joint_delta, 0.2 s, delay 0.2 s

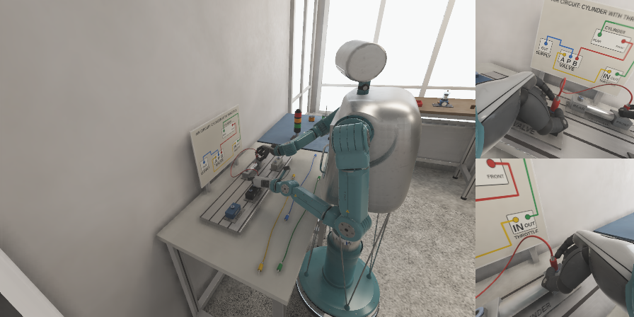R joints 44 28 -76 100 -23 -73 148, 555 -96 925, 67 45 -59, 63 -77 13, 14, tips 18 26 107, 17 66 108, 6 44 67. L joints -12 10 -19 116 -18 -24 87, 450 101 924, 57 -68 -46, -81 -56 -17, 14, tips 18 -26 107, 17 -66 108, 7 -44 67. Torso joints 372. Base. Camera 14 938 1589, 47 -73 -49, -86 -50 -9

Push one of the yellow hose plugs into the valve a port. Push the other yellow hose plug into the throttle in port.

R497511503524503489493499t500501499i500501500m500499507 L492512503519509492500499t499500500i500500499m500501507
